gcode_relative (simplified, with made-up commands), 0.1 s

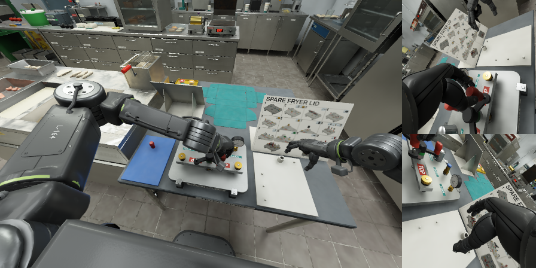R 442 -292 1001, 0 0 -100, 82 58 0, 70, tips 13 -2 105, 20 80 106, 5 81 105, -8 33 56, -18 33 50. L 399 -21 1007, 0 0 -100, -74 67 0, 18, tips 12 -24 104, 20 -54 106, 5 -55 105, -9 -36 47, -18 -36 43. Base. Camera 130 12 1435, 64 12 -76, 18 -98 0

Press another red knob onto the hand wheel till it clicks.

T2 G91 G1 X0.0 Y-0.2 Z-0.7 A0.0 B0.0 C0.0 S3.1
